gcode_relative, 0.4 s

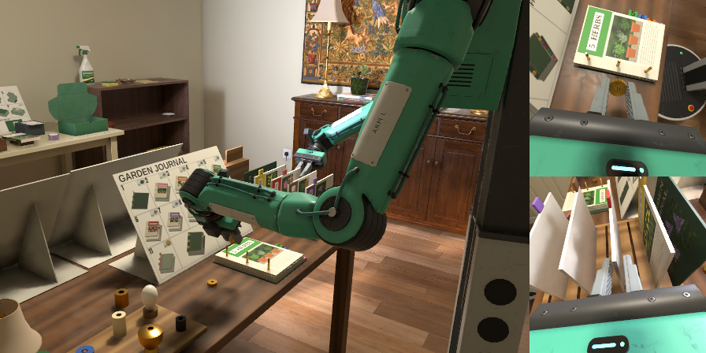R 459 -469 132, 24 85 -47, 96 -27 1, 17. L 502 103 125, -14 -61 -78, -97 23 -1, 24. Base. Camera 131 1123 612, 26 -92 -29, -96 -28 3

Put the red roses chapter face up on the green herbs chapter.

T1 G91 G1 X1.7 Y6.0 Z-3.0
T2 G91 G1 X0.0 Y0.0 Z0.0 A0.0 B0.0 C0.0 S0.5
